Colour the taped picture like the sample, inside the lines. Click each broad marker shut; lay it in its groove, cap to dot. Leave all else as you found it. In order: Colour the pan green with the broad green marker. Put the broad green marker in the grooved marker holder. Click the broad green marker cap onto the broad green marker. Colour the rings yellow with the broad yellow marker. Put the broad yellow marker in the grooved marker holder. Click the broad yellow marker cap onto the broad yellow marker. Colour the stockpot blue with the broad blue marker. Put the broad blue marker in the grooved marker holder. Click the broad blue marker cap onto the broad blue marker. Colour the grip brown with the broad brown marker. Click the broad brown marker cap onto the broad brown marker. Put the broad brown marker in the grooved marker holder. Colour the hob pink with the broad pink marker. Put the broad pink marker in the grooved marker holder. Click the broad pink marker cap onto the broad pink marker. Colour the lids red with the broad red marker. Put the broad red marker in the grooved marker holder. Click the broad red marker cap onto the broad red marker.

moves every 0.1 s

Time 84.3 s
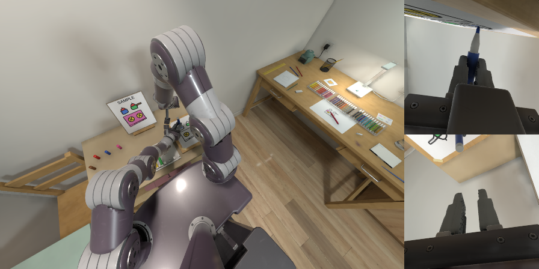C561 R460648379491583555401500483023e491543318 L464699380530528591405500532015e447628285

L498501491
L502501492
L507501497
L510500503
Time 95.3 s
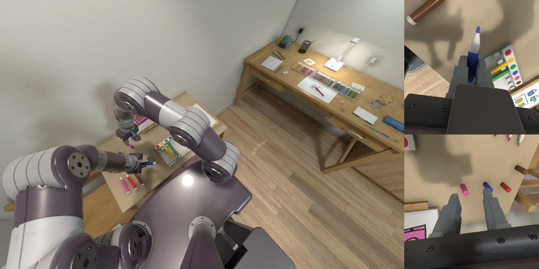C561 R398678336471595490451476416036e460572320 L421687303497597525500475597015e433567266

R467536486517495503500 L471502450489512508500
R465535487516495504500 L473501452490510506500
R463533487514495505500 L477501458492508505500
R464531488513496506500 L484501470494506503500
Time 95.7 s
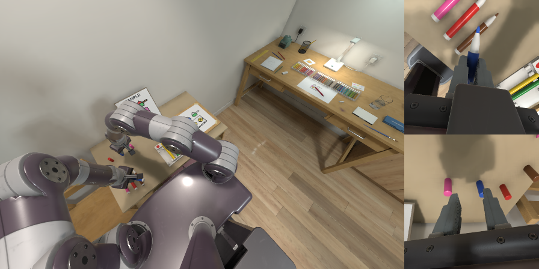C561 R383693330467594509458494409036e449586311 L411688285493599514515487598015e427564261

R468527490511496507500 L494500485
R478518493508497505500
R490507497504499503500 L501499500499500501500
hold
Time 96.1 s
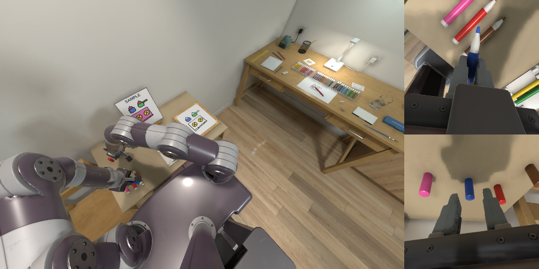C561 R375699328461591516461500408036e445598306 L409688283492599511517490598015e425563260

hold
hold
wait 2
R502500501 L502499501
hold
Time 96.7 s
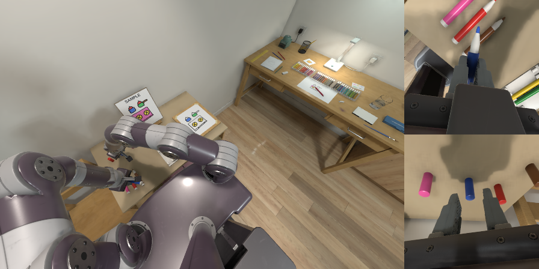C561 R375700328461591516461500408036e445598306 L410688283492599511517490598015e425563261

hold
hold
R496507504
R490515507
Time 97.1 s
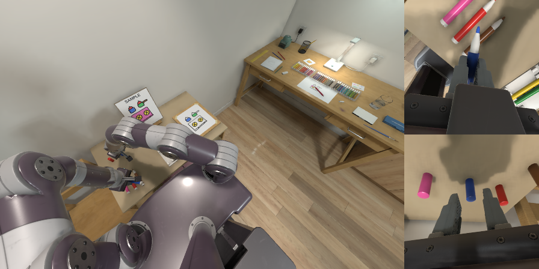C561 R373702330461591516461500408036e444600307 L409688283492599511517490598015e425563261

R488518508
R490516506
R493514504
R495511503
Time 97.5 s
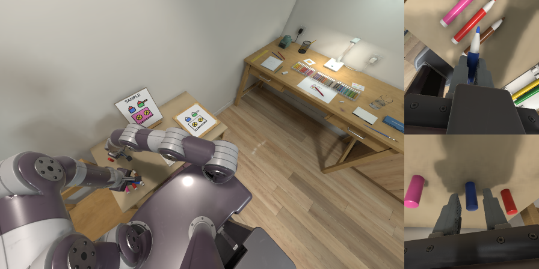C561 R369709332462591516461500408036e443611308 L410688283492599511517490598015e425563261

R498506501e503516500
R500501500
hold
R501499500500499500464
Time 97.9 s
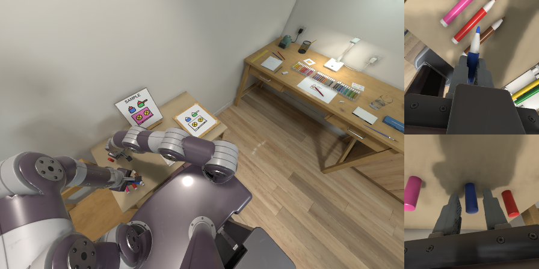C561 R368710332461591516461500408036e444615308 L410688283492599511517490598015e425563261

hold
hold
hold
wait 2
R503486500
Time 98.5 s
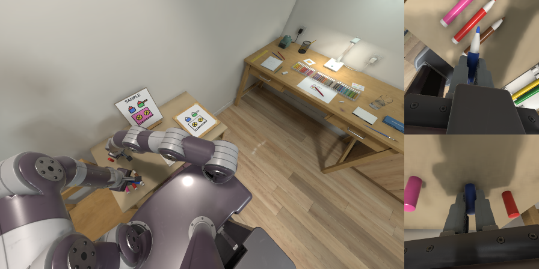C561 R368711332461591516462500408016e444615308 L410688283492599511517490598015e425563261

R507472501498501500500 L500499502500501502500
R518463503495502499500 L495499513500508509500
R530459506492502499500 L489498525499515518500
R536457508490502498500 L487496534498519525500
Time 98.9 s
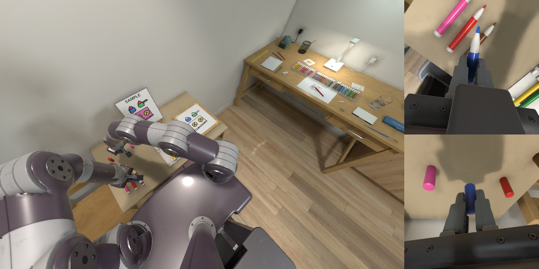C561 R375697334461591511460494409016e447597311 L407688289481597512529494596015e429565263

R538458508489502498500 L486495539498520529500
R538458507489502498500 L487494542499518532500
R537458507489503498500 L490493545500515534500
R537458507489503498500 L494491546503513535500
